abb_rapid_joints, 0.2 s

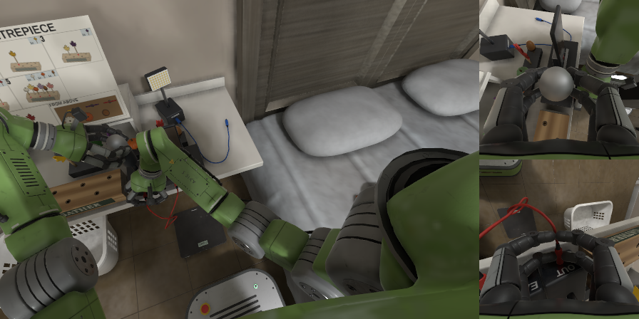R joints -32 5 45 62 160 122 90, 468 157 24, -2 42 -91, 6 90 42, 0, tips 19 -12 130, 18 3 131, -18 10 131, -18 -11 131. L joints 15 -2 86 33 109 -149 74, 549 148 193, 11 -68 -72, -99 -14 -1, 23, tips 19 17 145, 18 -23 147, -18 -31 146, -18 23 145. Torso joints 637. Base. Camera 101 -24 671, 52 -20 -83, -36 -93 0
T_ROB_R: MoveAbsJ [-32.3,5.0,44.5,62.3,160.0,121.5,89.7], vmax, fine, tool0;
T_ROB_R: g_MoveTo 0.0;
T_ROB_R: Set_thumb [18.6,-12.0,130.2];
T_ROB_R: Set_index [18.4,3.0,130.7];
T_ROB_R: Set_middle [-18.4,10.3,130.7];
T_ROB_R: Set_ring [-18.4,-11.2,130.9];
T_ROB_L: MoveAbsJ [15.4,-1.9,85.7,32.8,109.0,-148.7,74.3], vmax, fine, tool0;
T_ROB_L: g_MoveTo 23.4;
T_ROB_L: Set_thumb [19.5,16.8,144.6];
T_ROB_L: Set_index [18.4,-22.6,146.6];
T_ROB_L: Set_middle [-18.4,-30.8,145.9];
T_ROB_L: Set_ring [-18.4,23.4,145.5];
Set_torso [636.6];
Set_base [0.0,0.0,0.0];

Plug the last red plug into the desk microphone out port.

T_ROB_R: MoveAbsJ [-32.4,3.1,46.4,63.9,158.5,123.6,88.9], vmax, fine, tool0;
T_ROB_R: g_MoveTo 23.2;
T_ROB_R: Set_thumb [18.6,-19.1,130.8];
T_ROB_R: Set_index [18.4,21.0,130.7];
T_ROB_R: Set_middle [-18.4,20.3,130.7];
T_ROB_R: Set_ring [-18.4,-20.2,130.9];
T_ROB_L: MoveAbsJ [15.7,-2.2,85.9,32.8,109.5,-148.7,74.1], vmax, fine, tool0;
T_ROB_L: g_MoveTo 24.4;
T_ROB_L: Set_thumb [19.5,17.8,143.6];
T_ROB_L: Set_index [18.4,-23.6,145.6];
T_ROB_L: Set_middle [-18.4,-31.8,144.9];
T_ROB_L: Set_ring [-18.4,24.0,145.1];
